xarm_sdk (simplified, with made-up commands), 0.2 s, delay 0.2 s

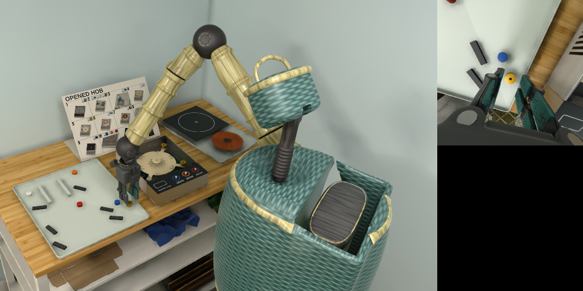R 649 -74 62, 0 0 -100, -28 -96 0, 34. Base. Camera -215 926 1233, 37 -74 -57, -86 -50 10
arm.set_servo_cartesian([649.1, -74.2, 62.5, -180.0, 0.3, -16.0])
arm.set_gripper_position(262)
base.move(0.0, 0.0, 0.0)

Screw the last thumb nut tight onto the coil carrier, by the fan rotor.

arm.set_servo_cartesian([649.3, -74.6, 45.1, -179.9, 0.3, -15.6])
